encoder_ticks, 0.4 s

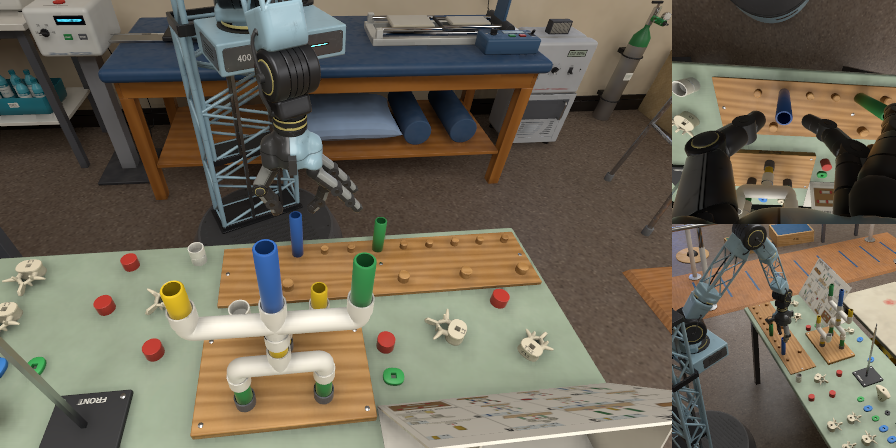R joints 23 34 13 126 -21 21 -60, 566 -110 875, 1 -1 -100, 39 92 0, 49, tips 0 -37 176, 30 124 157, 0 35 178, -30 124 157. Torso joints 536. Base. Camera 1156 -356 1421, -63 37 -69, 49 87 2
2308,2438,2191,3480,1812,2288,1361,49,0,-37,176,30,124,157,0,35,178,-30,124,157,536,0,0,2048

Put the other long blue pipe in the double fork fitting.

2301,2453,2184,3473,1807,2280,1365,39,0,-32,176,30,124,158,0,30,178,-30,124,157,536,0,0,2048
